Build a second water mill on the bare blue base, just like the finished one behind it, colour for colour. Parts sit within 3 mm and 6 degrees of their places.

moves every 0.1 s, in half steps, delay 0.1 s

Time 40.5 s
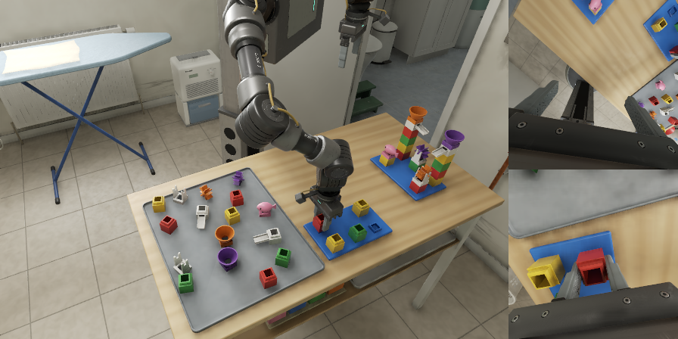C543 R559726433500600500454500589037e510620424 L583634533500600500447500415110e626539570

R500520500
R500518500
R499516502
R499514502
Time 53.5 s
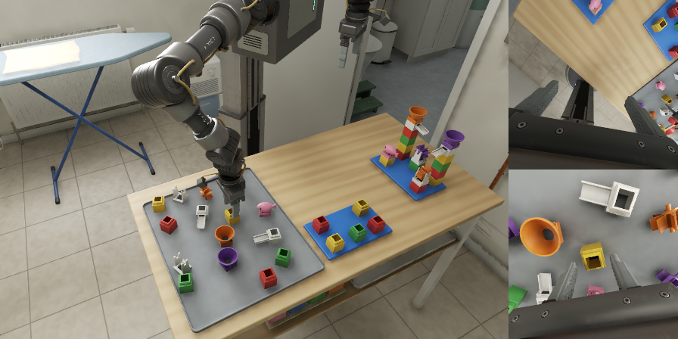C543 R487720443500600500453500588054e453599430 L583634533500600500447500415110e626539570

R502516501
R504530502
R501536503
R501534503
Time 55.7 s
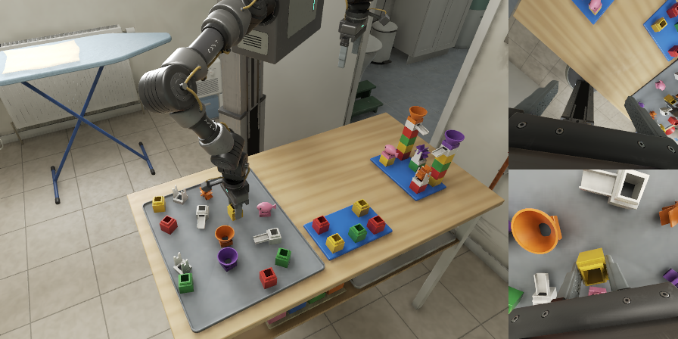C543 R492722443500600500453500588037e457602428 L582634533500600500447500415110e626539570

R618456490
R630466489
R631476490
R633482491e611528476
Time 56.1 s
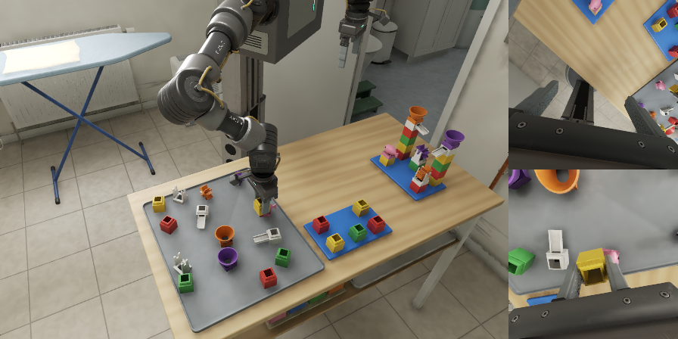C543 R515715441500600500453500588037e467605425 L582634533500600500447500415110e626539570

R631484490e618522481
R634484489498502499500e619518489
R633484491e620514496
R634486489e619512502
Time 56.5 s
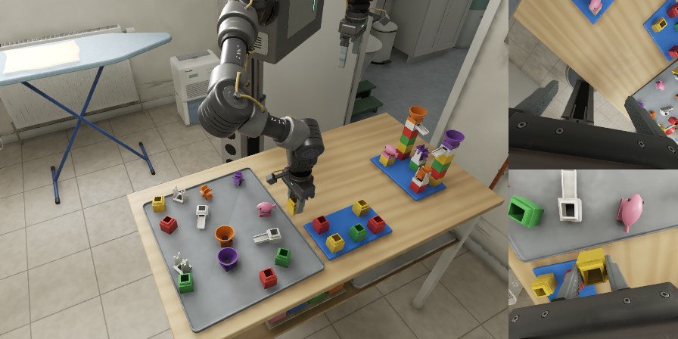C543 R541711439500600500454500589037e489610421 L582634533500600500447500415110e626539570

R634488489
R634492489
R633494491
R634496489
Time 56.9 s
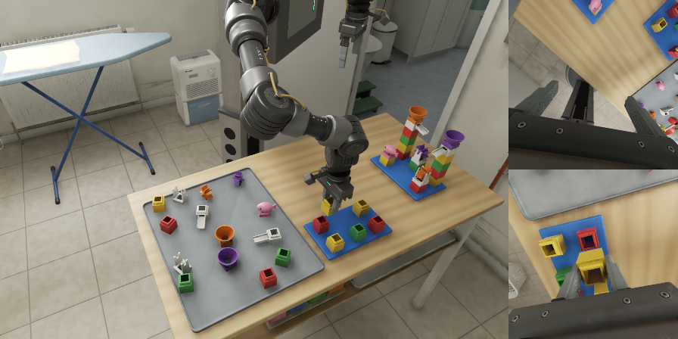C543 R567709436500600500454500589037e512612422 L582634533500600500447500415110e626539570

R633500491
R627504490498502499500
R611506491
R583510494
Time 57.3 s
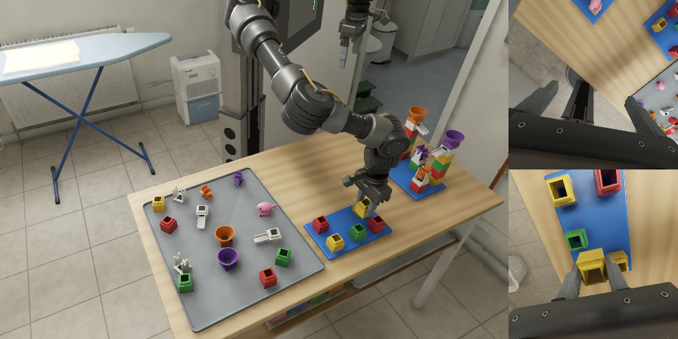C543 R593710435500600500455500589037e536614430 L583634533500600500447500415110e626539570

R556512494
R527510495
R510504498
hold
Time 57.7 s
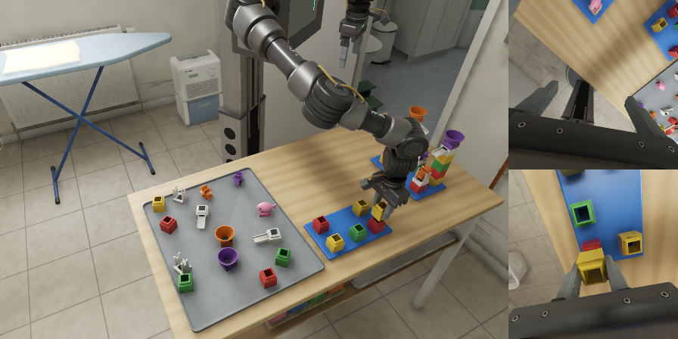C543 R603712434500600500455500589037e549616438 L583634534500600500447500415110e626539570

hold
hold
R500514500
R500528500500502500500
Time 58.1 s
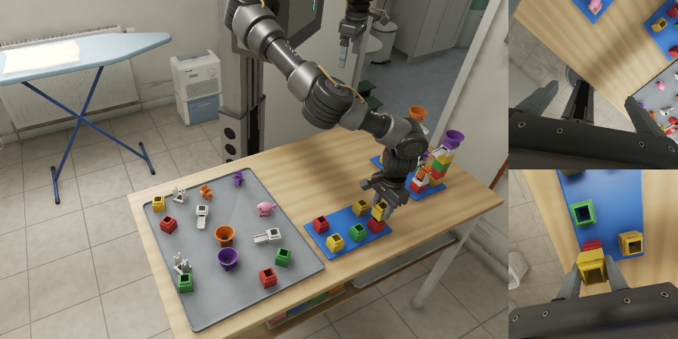C543 R603712434500600500455501589037e549616438 L582634533500600500447500415110e626539570

R497532501
R497526501
R498522499500500500500
R500520500
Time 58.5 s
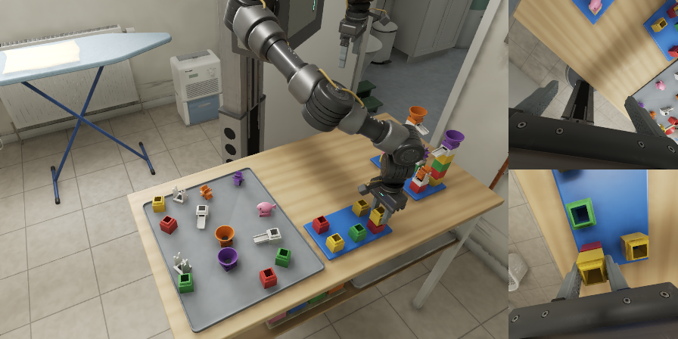C543 R603717434500600500455500590037e550619440 L583634533500600500447500415110e626539570

R498518499
R497518501
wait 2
R497508501502500501490
R497500501502500501513e504494497
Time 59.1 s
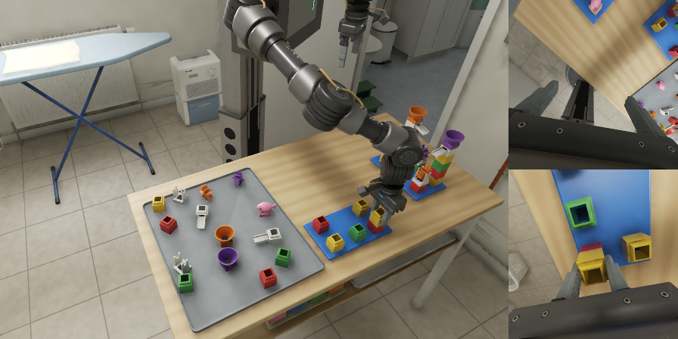C543 R603719434500600500455501590037e551620441 L582634534500600500447500415110e626539570

hold
hold
hold
hold
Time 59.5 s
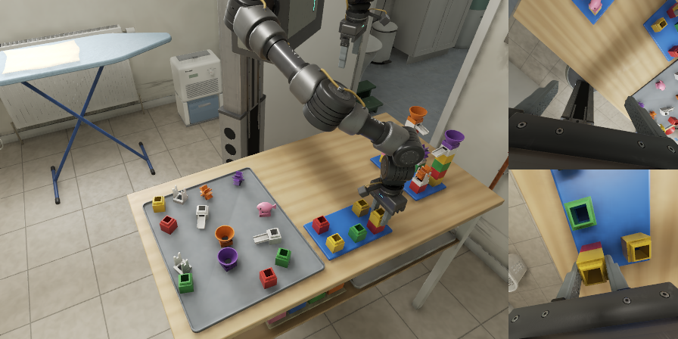C543 R603719434500600500455500590037e551619441 L583635533500600500447500415110e626539570

R500498500
R500496500
R500480500
R500462500
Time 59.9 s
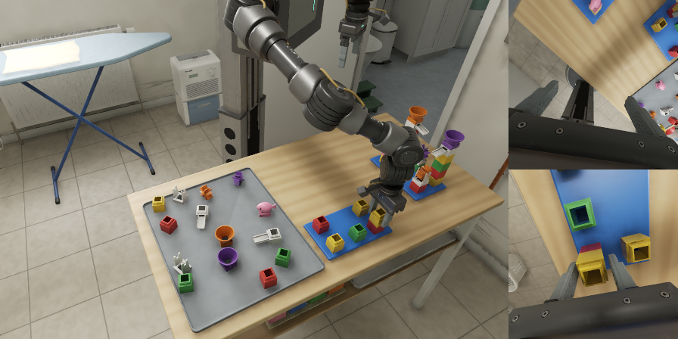C543 R603719434500600500455500590050e550619441 L582634534500600500447500415110e626539570

R494446495500498500500
R478442490500494500500
R455454478499486502500
R433472463500476500504
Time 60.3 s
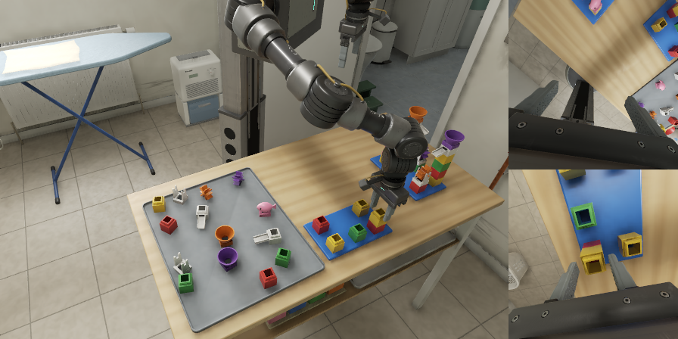C543 R601709433500600500454500589050e547614436 L583634534500600500447500415110e626539570

R409488449500464500500
R395496442500454500500
R387502441500446500500e401476457
R387504441502440501500e404474465
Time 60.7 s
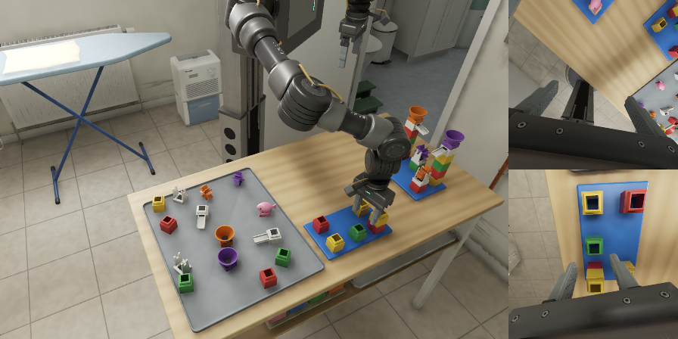C543 R585706424500600500435500576054e531609427 L583634533500600500447500415110e626539570

R388506442502436501500e409478472
R391508441500434500500e408482478
R387512439500434500500e410484483
R387516439500434500500e414486490
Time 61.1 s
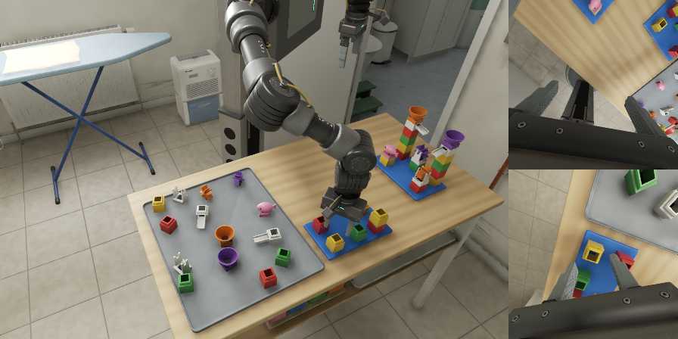C543 R563707412500600500410500543054e512605421 L582634534500600500447500415110e626539570

R387520441500434500500e426488493
R388522442500436500500e433496496
R390524442499442502500e437500501
R393528441499448502500e447504503
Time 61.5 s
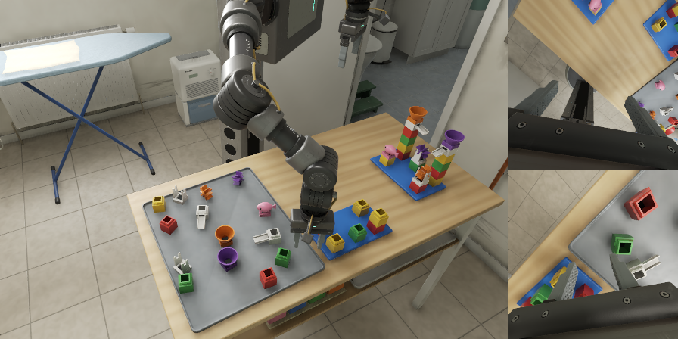C543 R541711400500600501400500499054e497603419 L582634533500600500447500415110e626539570

R402530446498456499500e459504502
R412530453500464500500
R432528465500476500500
R459522478500486500500
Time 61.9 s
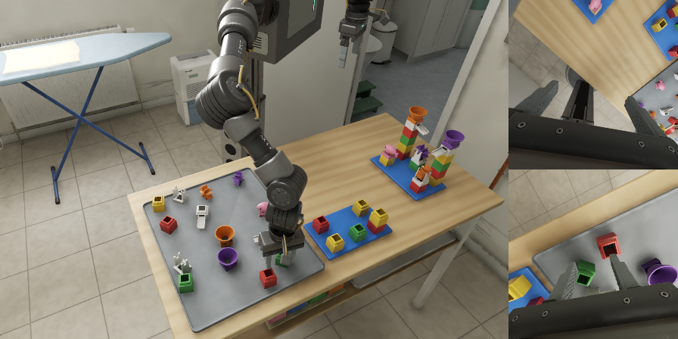C543 R521717389500600500405500469054e488604420 L582634533500600500447500415110e626539570

R483512489
R495504497
hold
R500500500498500499500
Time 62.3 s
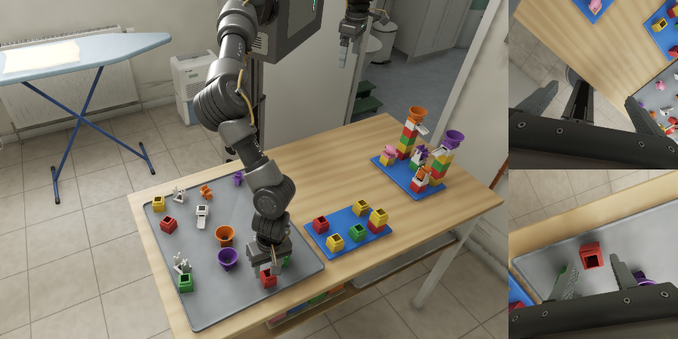C543 R515720386500600500407500463054e488605420 L582634533500600500447500415110e626539570

R500500500
hold
hold
hold
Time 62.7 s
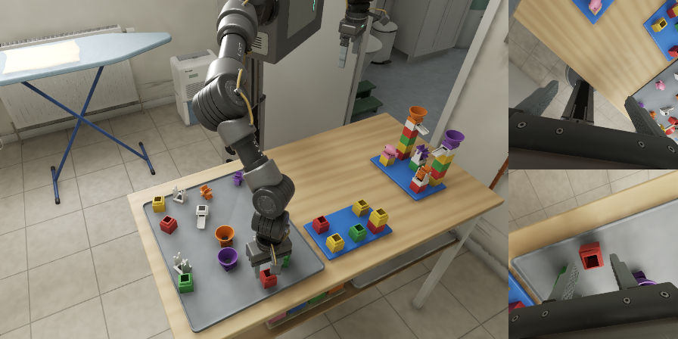C543 R515720386500600500407500463054e487605420 L582634533500600500447500415110e626539570

hold
R502498501
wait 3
R504516502500498500500
R505530503
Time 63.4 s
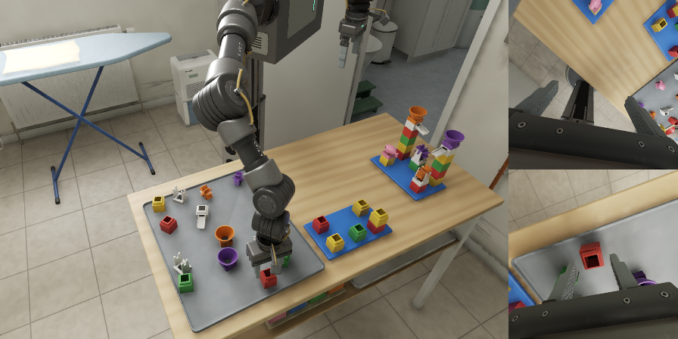C543 R516720386500600500407500463054e487605420 L582634533500600500447500415110e626539570

R503538504
R500534500
R500532500
R499526502
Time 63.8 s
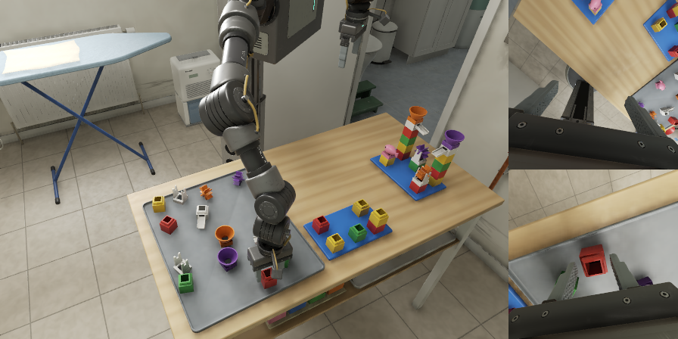C543 R516726387500600500408500462054e491610421 L583634533500600500447500415110e626539570

R499516502
hold
hold
R500498500500500500475
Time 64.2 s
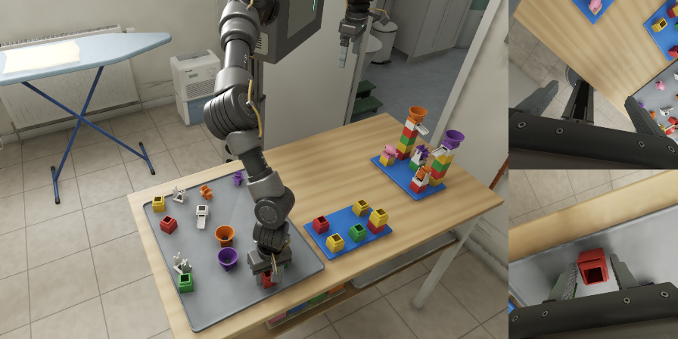C543 R516730387500600500408500462054e493613421 L582634533500600500447500415110e626539570

hold
R500500500
hold
hold
hold
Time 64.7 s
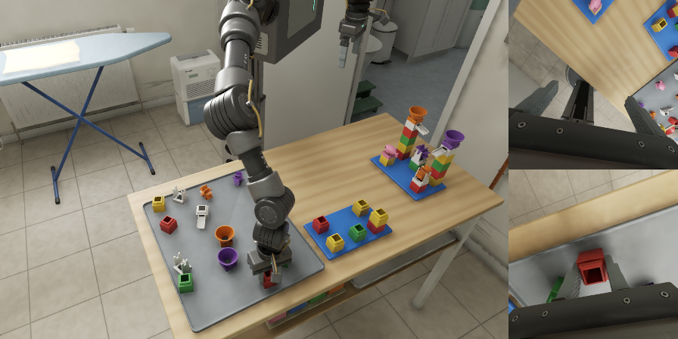C543 R516730387500600500408500462037e493613421 L582634533500600500447500415110e626539570

hold
R500500500500500500490
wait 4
R504480502
R507460503
R524436514
R545428526500498500500
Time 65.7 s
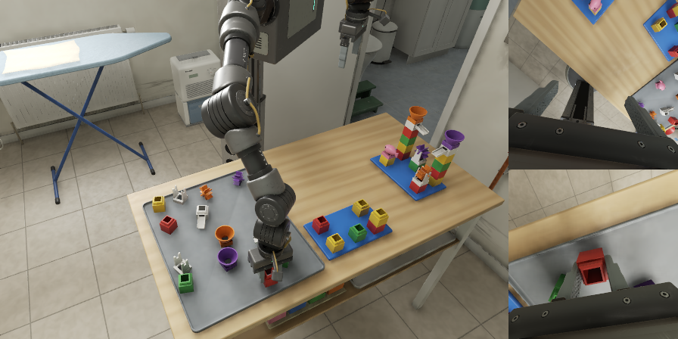C543 R517726387500600500408500462037e491610421 L583634533500600500447500415110e626539570

R573436542502496501500
R592454553502496501500
R606474560502494501500
R614482564500494500500e572492497
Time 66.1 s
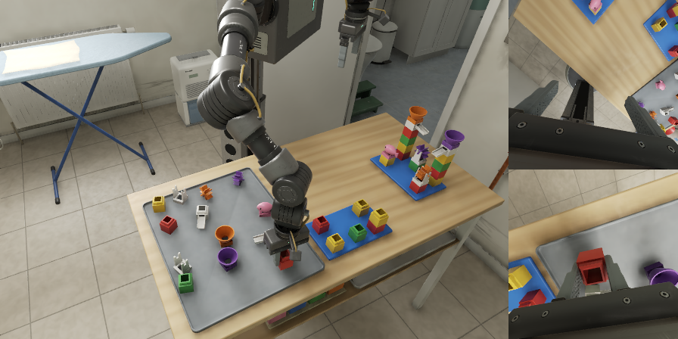C543 R529714394500600500408500460037e491603419 L582634534500600500447500415110e626539570

R614486564500494500500e580496501
R612488563500494500500
R604490561
R596494555500496500500
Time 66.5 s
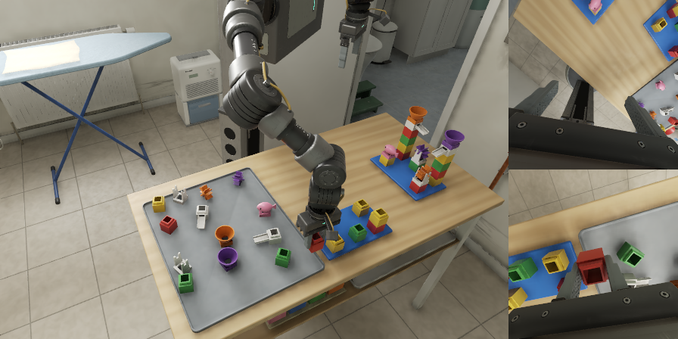C543 R551711406500600500410500456037e506603420 L583635533500600500447500415110e626539570

R573500542
R549506528
R524506514
hold
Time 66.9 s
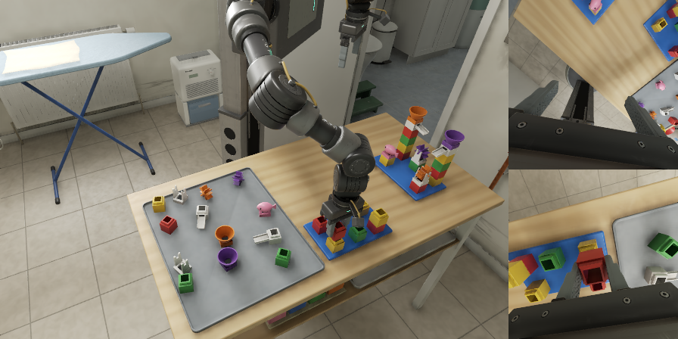C543 R567711415500600500411500455037e518604422 L583634534500600500447500415110e626539570

hold
hold
hold
R500514500500498500500
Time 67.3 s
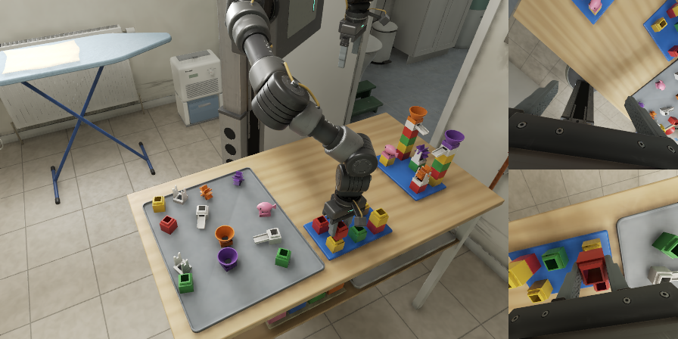C543 R568712416500600500411500455037e519605422 L582634533500600500447500415110e626539570

R498528499
R497532501
R497526501
R499520502
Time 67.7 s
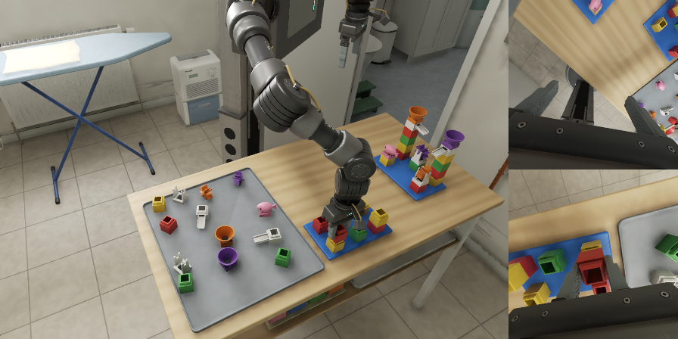C543 R567716415500600500411500454037e520608423 L583634533500600500447500415110e626539570

R500518500
R500516500
R500512500
R500514500
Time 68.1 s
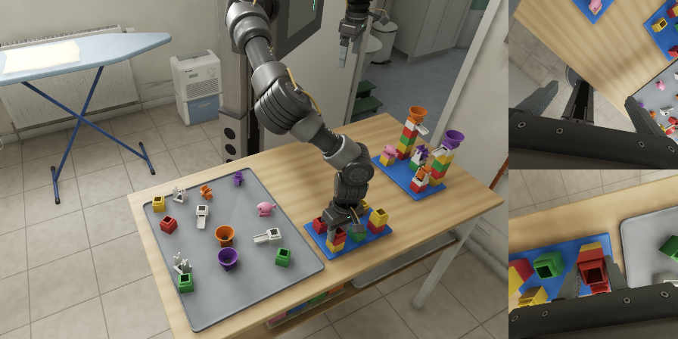C543 R567719416500600500411500454037e521610424 L582634534500600500447500415110e626539570

hold
hold
R498506499
R498500499500500500513
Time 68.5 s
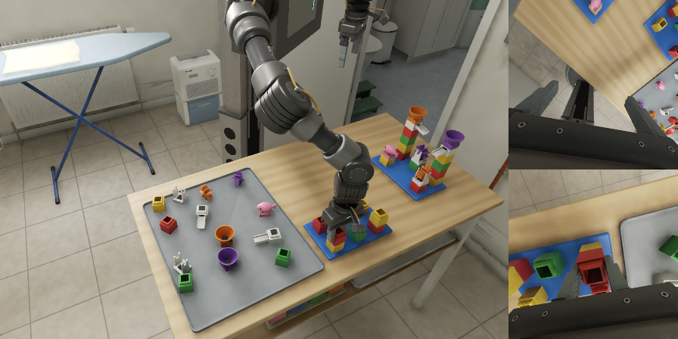C543 R567719416500600500411500454037e521610424 L582634534500600500447500415110e626539570

hold
hold
R499500502
R499494502
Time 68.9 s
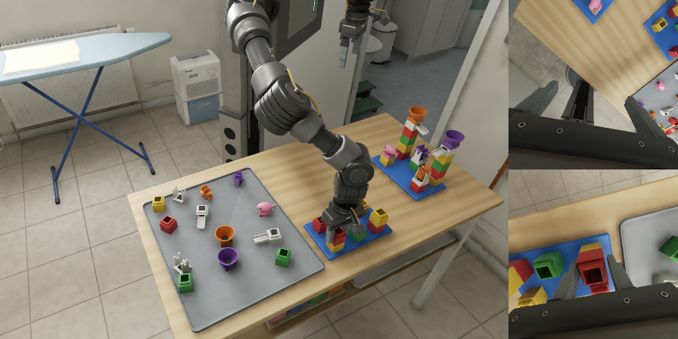C543 R567719415500600500411500454045e521609424 L583635533500600500447500415110e626539570

R499478502
R499460502
R493446505500496500500
R480442513500492500500e469456485
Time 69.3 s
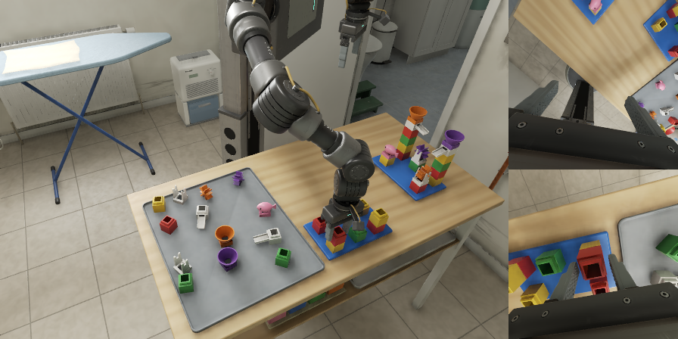C543 R567715416500600500411500454050e520607423 L583634533500600500447500415110e626539570

R457458530500480500500
R432480545502466501504
R412502558502448501500
R400516565500434500500
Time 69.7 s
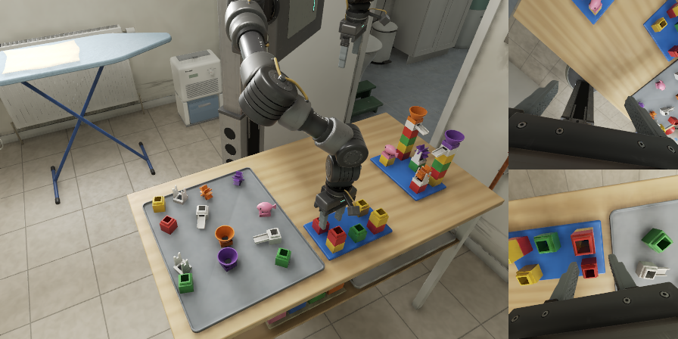C543 R559707421500600500418500443050e511600420 L583634534500600500447500415110e626539570

R392524572500424500500
R392526572502420501500e425504499
R391528574502420501500e431510504
R394532571502424501500e427522509
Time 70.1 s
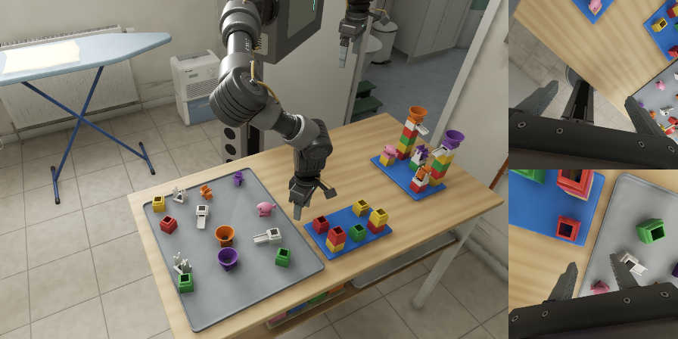C543 R539710434500600500454500411054e495601419 L582634533500600500447500415110e626539570

R403534567500436500500
R412534558500448500500
R433528543500464500500
R455520529502478501500e464516509
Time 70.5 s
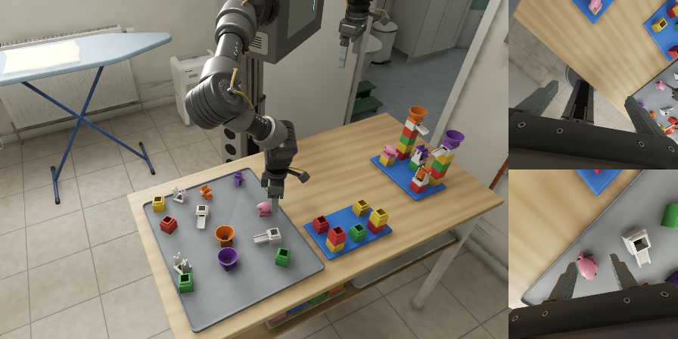C543 R522716446500600500495500400054e482605421 L582634534500600500447500415110e626539570

R479510516
hold
hold
R500500500500500500500
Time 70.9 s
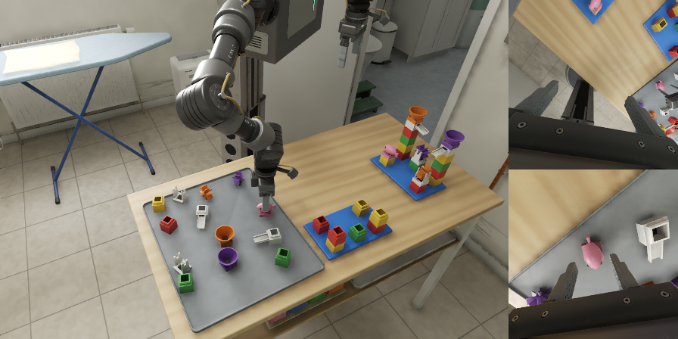C543 R514720451500600500508500400054e478607422 L582634533500600500447500415110e626539570

hold
hold
R502514501
R504528502
R504536502
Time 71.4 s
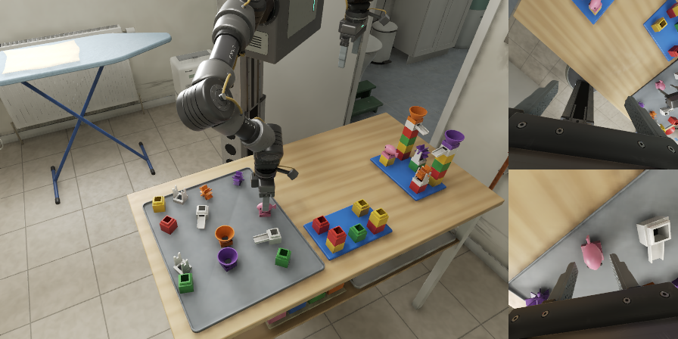C543 R514721451500600500508500400054e478608422 L582634534500600500447500415110e626539570

R503534499
R500532500
R498528499
R499526502
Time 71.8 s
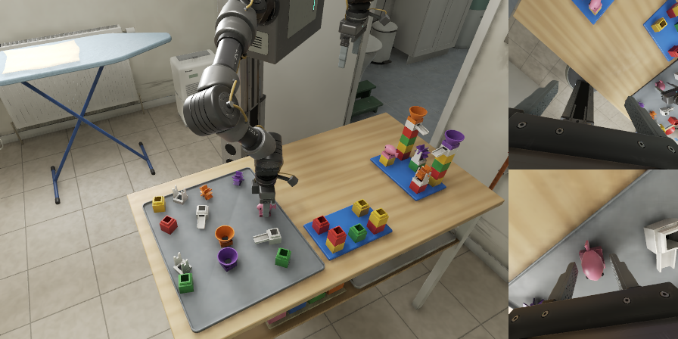C543 R514728451499600500508500400054e481612423 L583634533500600500447500415110e626539570

R502524501
R500516500
hold
hold
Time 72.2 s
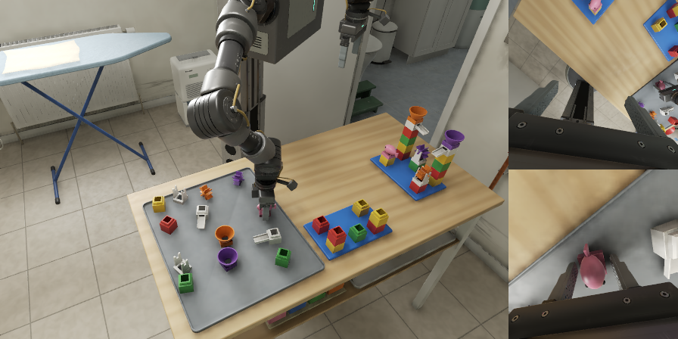C543 R514732451500600500508500400054e483615423 L583634533500600500447500415110e626539570

R499500502498502499475
hold
R499500502500500500500
hold
